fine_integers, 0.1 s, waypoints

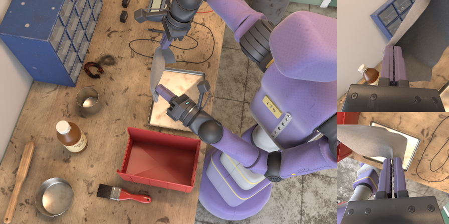R 221 -332 339, 34 -11 -93, -30 -95 1, 3. L 295 -242 289, 24 -97 8, -73 -23 -65, 0. Camera 501 114 1110, -21 -32 -92, -83 56 -1
22122,-33240,33883,29933,-4519,5566,268,29458,-24165,28882,9921,-15929,19284,48

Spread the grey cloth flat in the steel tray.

21086,-34305,31730,30675,-2837,4005,564,28831,-24811,28161,10332,-15899,18070,0
